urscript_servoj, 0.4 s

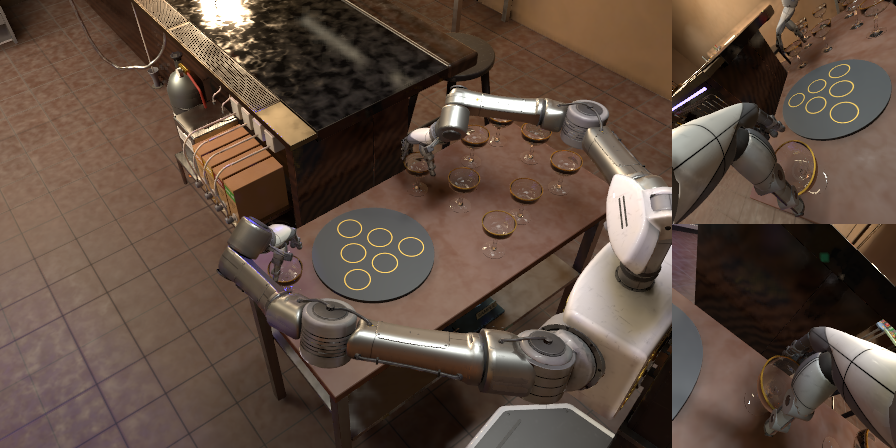R joints 70 57 -60 75 -119 64 -137, 773 -275 114, 0 0 -100, 99 -12 0, 98, tips 9 -6 134, 25 109 136, 6 109 135, -11 110 131. L joints 84 56 -97 52 -33 58 108, 765 264 149, 0 0 -100, -40 92 0, 104, tips 9 9 133, 25 -111 135, 6 -111 135, -11 -112 131. Torso joints 617. Base. Camera -78 864 1368, 50 -46 -73, -72 -69 -5
servoj([1.2184, 0.9883, -1.0463, 1.3097, -2.0828, 1.1193, -2.3882]) # right
rq_move(13) # right
set_thumb([0.009, -0.006, 0.134]) # right
set_index([0.025, 0.109, 0.136]) # right
set_middle([0.006, 0.109, 0.135]) # right
set_ring([-0.011, 0.110, 0.131]) # right
servoj([1.4723, 0.9739, -1.6976, 0.9133, -0.5806, 1.0187, 1.8875]) # left
rq_move(0) # left
set_thumb([0.009, 0.009, 0.133]) # left
set_index([0.025, -0.111, 0.135]) # left
set_middle([0.006, -0.111, 0.135]) # left
set_ring([-0.011, -0.112, 0.131]) # left
set_torso([0.617])
set_base([0.000, 0.000, 0.0000])

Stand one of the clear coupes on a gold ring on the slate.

servoj([1.2109, 0.9858, -1.0503, 1.3096, -2.0908, 1.1096, -2.3826]) # right
rq_move(42) # right
set_thumb([0.010, -0.001, 0.134]) # right
set_index([0.025, 0.110, 0.135]) # right
set_middle([0.006, 0.102, 0.135]) # right
set_ring([-0.011, 0.099, 0.131]) # right
rq_move(1) # left
set_thumb([0.009, 0.008, 0.134]) # left
set_base([0.000, 0.000, 0.0003])
